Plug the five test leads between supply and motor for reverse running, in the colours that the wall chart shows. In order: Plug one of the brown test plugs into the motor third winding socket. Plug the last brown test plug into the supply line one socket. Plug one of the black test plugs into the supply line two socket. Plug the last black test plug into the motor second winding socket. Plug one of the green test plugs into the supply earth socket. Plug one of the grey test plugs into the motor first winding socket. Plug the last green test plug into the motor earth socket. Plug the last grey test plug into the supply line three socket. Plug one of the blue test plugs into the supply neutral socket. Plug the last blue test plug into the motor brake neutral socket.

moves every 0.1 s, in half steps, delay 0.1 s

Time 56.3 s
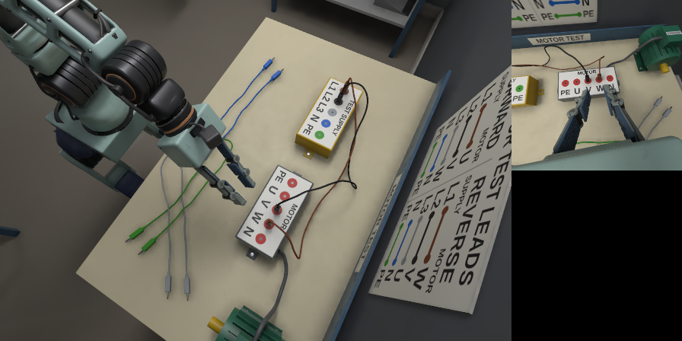C569 R485631287543582462461478410031e387533353

R420526472478470559500
R419530472481470560505
R416532471486468563500
R417530473490466564504
R417530473494466564500
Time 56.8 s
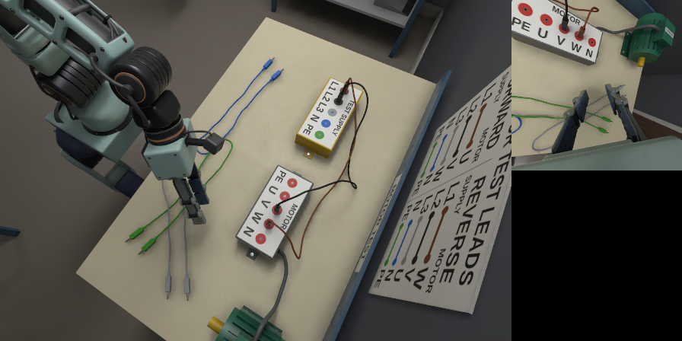C569 R460639279504588453514453413045e392533351

R414530472499468565500
R417530473503470564500
R419532474506470563500
R429536478510474560500
R444538481512478553500
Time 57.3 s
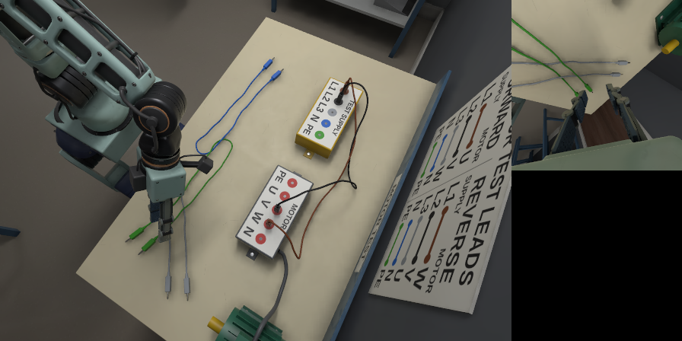C569 R440646272470582452557475422045e401534346

R461538487511484543500
R475534493507490529500
R489528497505494515500
R498520499502498508500
hold
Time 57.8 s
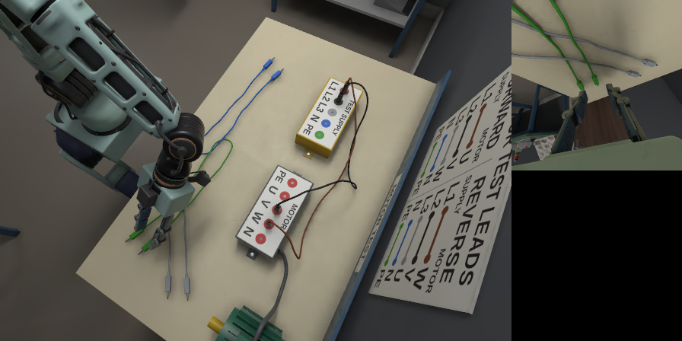C569 R432655270452575453570500428045e415539338

hold
hold
R498508499499498498482
R494518495
R491526490500496500500
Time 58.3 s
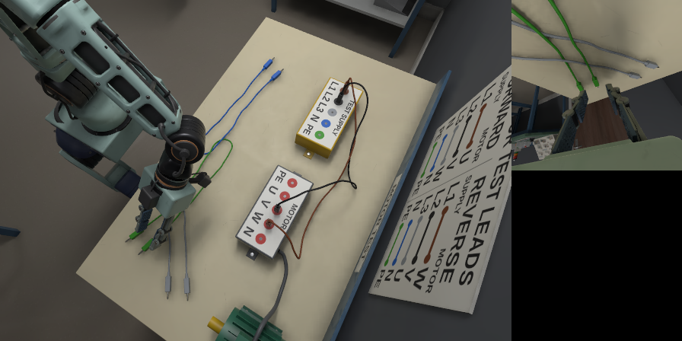C569 R431657269453574453570500429040e417539337

R490532488500496500500
R491532490
R493526490
R494518493
R497512497
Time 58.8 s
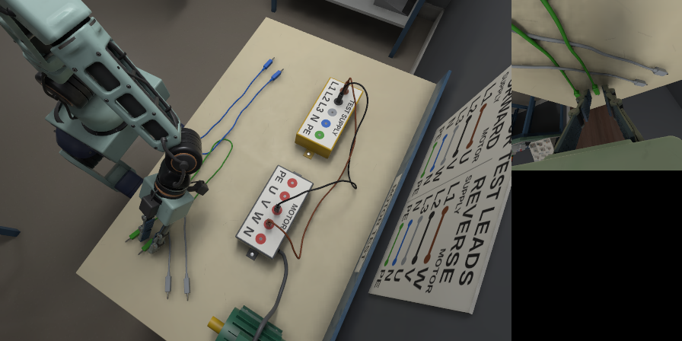C569 R429664266453574452571500430027e421542334

hold
R499504498500498500472
hold
hold
R501504498499500498500
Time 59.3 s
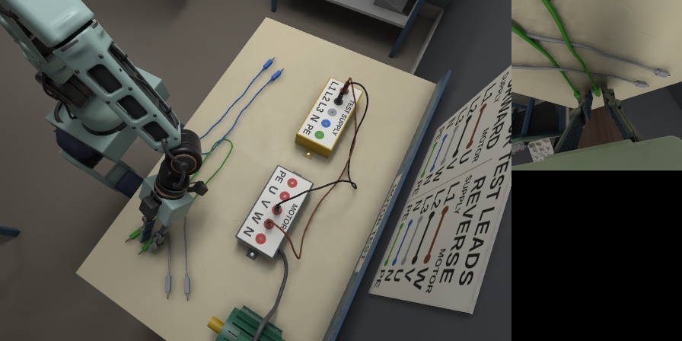C569 R429665266453574452572500431017e422542333

hold
hold
hold
hold
R496496495
R491488490
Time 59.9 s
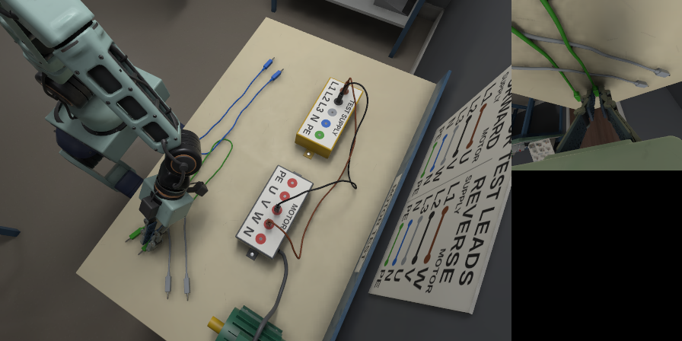C569 R429665266454574452572500431010e421542333

R483476484
R479464479
R475454474
R472448471
R470442471
